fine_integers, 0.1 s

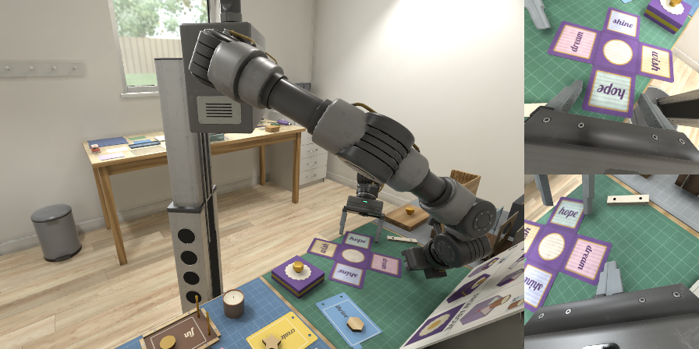R 566 -250 20, -12 64 -76, 98 18 0, 0. L 462 -98 16, -24 -65 -72, -94 34 0, 100. Base. Camera 242 -913 524, -11 93 -35, 99 11 -1
56550,-25004,2007,-16264,-19484,-5945,0,46217,-9817,1569,14091,-20062,5673,9961,0,0,0

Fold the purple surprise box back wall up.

56517,-25016,1958,-16279,-19488,-5949,0,46199,-9839,1493,14099,-20072,5661,10000,-6,0,-4
